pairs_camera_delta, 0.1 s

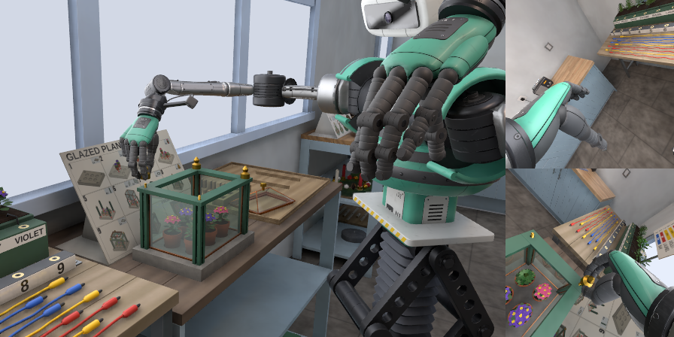R -263 9 1130, -5 96 26, -24 24 -94, 17, tips 14 31 124, 23 63 125, 6 63 125, -10 43 56, -22 42 51. L 146 -13 450, -4 97 26, 82 -12 57, 96, tips 15 12 123, 21 -106 124, 4 -106 125, -13 -107 122, -28 -104 102. Base. Camera 550, 5 -96 -26

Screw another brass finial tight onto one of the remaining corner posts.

R: position x=+1 y=+6 z=+1 grip=-15 thumb thumb_x=+2 thumb_y=+16 thumb_z=-5 index index_x=-1 index_y=-9 index_z=-3 middle middle_x=+0 middle_y=-8 middle_z=-3 ring ring_x=+0 ring_y=+0 ring_z=+0 little little_x=+0 little_y=+0 little_z=+0 | L: position x=+0 y=+0 z=+0 | base forward=+0 left=+0 turn_left=+0.0
